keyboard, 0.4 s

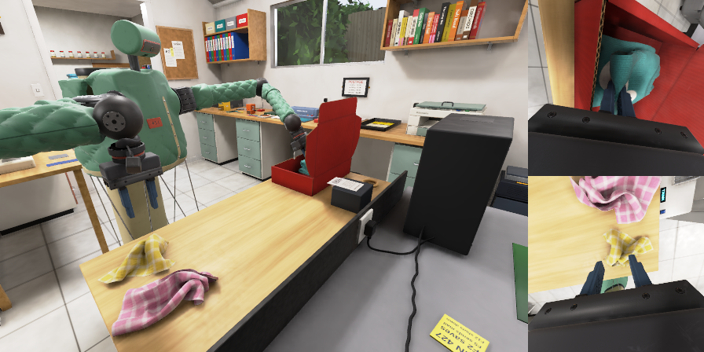R -295 284 496, 0 100 0, -69 0 -72, 44. L 226 408 1161, 41 83 -38, 60 -56 -58, 7. Base. Camera 468, -1 39 92, 100 2 0

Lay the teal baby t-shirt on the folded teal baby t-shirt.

L> d2 f1 s1 i1 j2 z15
